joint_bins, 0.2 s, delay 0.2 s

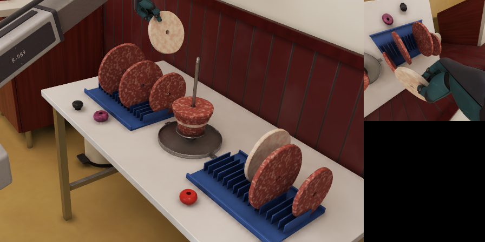R joints -1 105 286 -6 -78 -91, 880 -37 385, 37 -67 -64, 27 74 -62, 9, tips 17 37 121, 25 62 123, 5 60 122, -12 57 119, -27 59 108. Torso joints 632. Base. Camera -418 -869 886, 76 40 -52, 51 -86 7

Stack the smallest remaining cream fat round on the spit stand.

124 126 116 92 125 122 0 127 128 129 127 127 128 128 128 128 128 128 128 128 128 128 128 128 128 128
